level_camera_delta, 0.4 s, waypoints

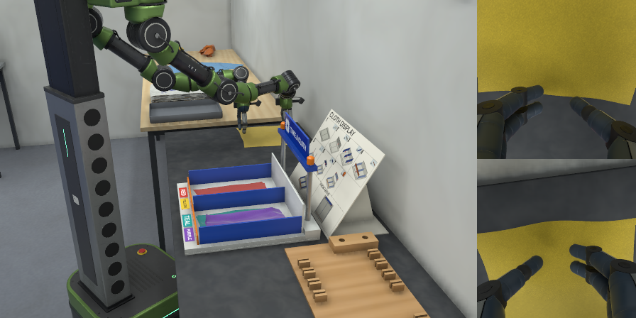R 204 750 2053, 3 100 -1, 15 -1 -99, 32, tips 0 -25 145, 12 24 147, -12 24 147. L 7 750 2026, 0 100 1, 15 1 -99, 32, tips 0 25 145, 12 -24 147, -12 -24 147. Base. Camera 795, -1 41 91, 100 2 0

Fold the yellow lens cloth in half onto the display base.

R512530502500500500501t500500500i500500500m500501500 L513528503500501500499t500500500i500500500m500500500 B500500500
